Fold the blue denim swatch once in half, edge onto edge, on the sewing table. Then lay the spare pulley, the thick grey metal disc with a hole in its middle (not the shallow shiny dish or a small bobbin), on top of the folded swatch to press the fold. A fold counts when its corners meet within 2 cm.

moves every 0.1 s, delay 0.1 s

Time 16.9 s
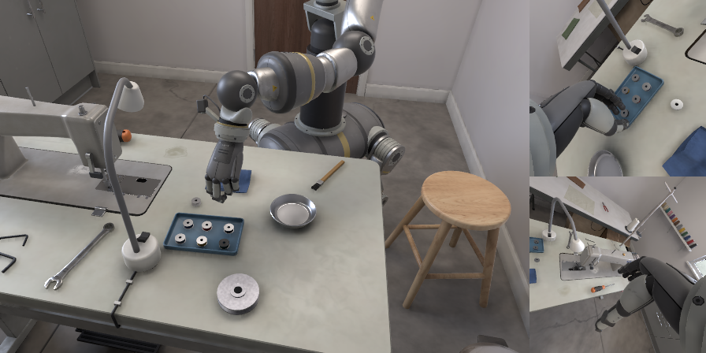C539 R448538485501600501417501444081t513490603i518589604m503590605r489590602l476588586e437502572 L478624397506598519535480592015t513475604i520447605m505447605r491466555l482467549e547578457

R500521500e485524493 Le506523488
R500522500e484525492 Le505523488
R500521500e484525491 Le504522488
R500520500e484524491 Le503521488
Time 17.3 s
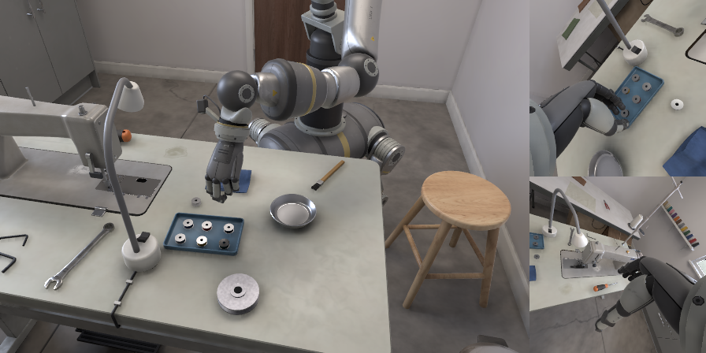C539 R448549485501600501417501444081t513490603i518589604m503590605r489590602l476588586e430513569 L478625397507598519535480592015t513475604i520447605m505447605r491466555l482467549e550588452

R500519500e485523491 Le503520488
R500518500e485522490 L500500500e502519488
R501517500e486521490 L500500500500500500500e501518489
R501514500e488519491 L500500499e500515490
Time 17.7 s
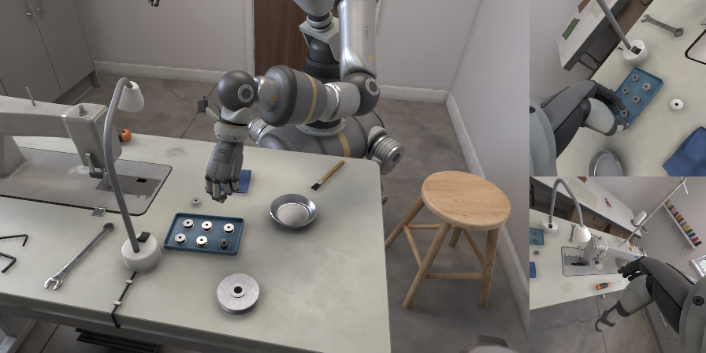C539 R447557485501600501417501444081t513490603i518589604m503590605r489590602l476588586e424524565 L478625397506598519535480592015t513475604i520447605m505447605r491466555l482467549e551597446

R501512501e490516492 Le500513492
R501510501e492513494 L500501500e500511493
R501508501500500500500e493511494 L500502500e500509495
R501505500e495508496 Le499507497
